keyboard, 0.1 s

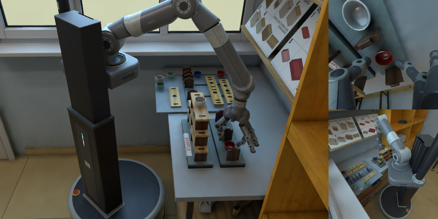R 313 936 1090, -10 98 -15, 89 2 -46, 58, tips 0 -42 176, 30 112 167, 0 39 178, -30 109 169. Base. Camera 1015, 1 58 82, 100 -1 0

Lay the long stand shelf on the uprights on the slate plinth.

> r13 w10 q1 thumb 0 1 0 index 0 2 -3 middle 0 -1 0 ring 0 2 -2
